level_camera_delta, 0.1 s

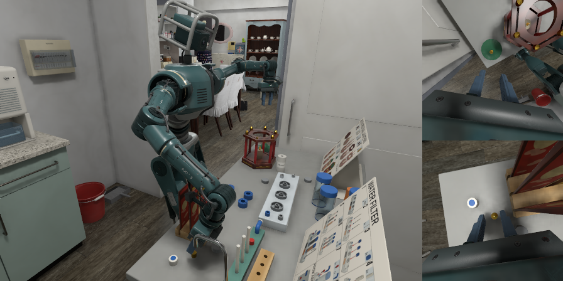R -44 568 577, -37 91 17, 41 0 91, 33. L 326 325 1414, 0 100 0, -95 0 -31, 33. Base. Camera 1436, 0 37 93, 100 -1 0

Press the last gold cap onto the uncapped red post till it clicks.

R500503500500500500500 L500500500 B500500500
